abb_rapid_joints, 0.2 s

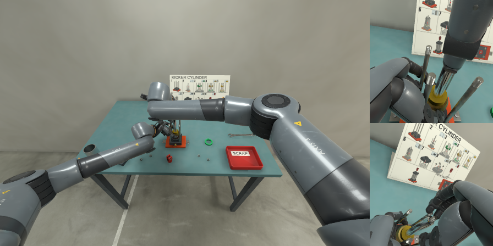R joints 90 21 -86 77 58 -88 109, 658 55 199, 0 0 -100, 86 -51 0, 36, tips 16 21 124, 26 73 125, 6 73 124, -13 40 66. L joints 41 49 -61 94 36 -30 97, 659 62 83, 6 -72 -69, -97 -19 11, 25, tips 17 -19 124, 26 -77 125, 6 -45 63, -14 -43 56. Torso joints 673. Base. Head 0 42. Camera 135 0 634, 74 0 -67, 0 -100 0
T_ROB_R: MoveAbsJ [89.9,21.3,-86.4,77.3,58.2,-87.6,108.8], vmax, fine, tool0;
T_ROB_R: g_MoveTo 35.7;
T_ROB_R: Set_thumb [16.4,20.5,123.7];
T_ROB_R: Set_index [25.9,72.7,124.7];
T_ROB_R: Set_middle [5.6,72.7,124.4];
T_ROB_R: Set_ring [-13.1,40.4,66.3];
T_ROB_L: MoveAbsJ [40.9,48.5,-61.1,94.5,35.8,-29.5,96.6], vmax, fine, tool0;
T_ROB_L: g_MoveTo 24.9;
T_ROB_L: Set_thumb [16.8,-19.3,123.7];
T_ROB_L: Set_index [26.2,-76.5,124.8];
T_ROB_L: Set_middle [5.6,-44.8,63.5];
T_ROB_L: Set_ring [-13.6,-42.8,56.1];
Set_torso [672.6];
Set_base [0.0,0.0,0.0];
Set_head [0.0,42.0];

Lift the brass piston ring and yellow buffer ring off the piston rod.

T_ROB_R: MoveAbsJ [90.7,22.1,-85.4,78.2,58.8,-88.7,108.2], vmax, fine, tool0;
T_ROB_R: g_MoveTo 35.9;
T_ROB_R: Set_thumb [16.5,21.2,123.7];
T_ROB_R: Set_index [26.0,72.5,124.7];
T_ROB_R: Set_middle [5.6,72.6,124.5];
T_ROB_R: Set_ring [-13.3,40.4,66.4];
T_ROB_L: MoveAbsJ [40.3,48.6,-60.7,94.9,34.9,-29.8,97.1], vmax, fine, tool0;
T_ROB_L: g_MoveTo 10.3;
T_ROB_L: Set_thumb [19.4,-31.1,121.8];
T_ROB_L: Set_index [25.2,-62.9,122.6];
T_ROB_L: Set_middle [5.6,-44.8,63.4];
T_ROB_L: Set_ring [-13.5,-42.8,56.0];
Set_head [0.1,42.0];
